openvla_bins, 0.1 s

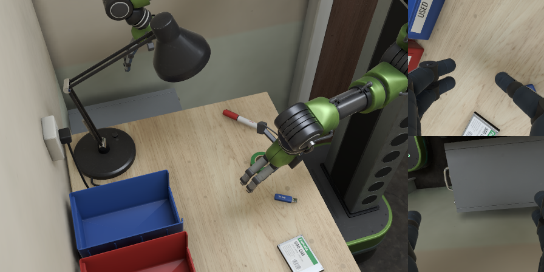R -159 -228 1471, 0 62 78, -96 23 -18, 126, tips 0 -75 146, 12 74 147, -12 74 147. L 124 104 1163, -48 62 61, 63 -24 74, 45, tips 0 31 145, 12 -31 146, -12 -31 146. Camera 1095, 0 -62 -78

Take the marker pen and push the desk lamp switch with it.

128 128 128 128 128 128 255 128 128 128 128 128 128 128 128 128 128 114 140 133 126 120 83 128 133 130 128 124 130 128 124 130
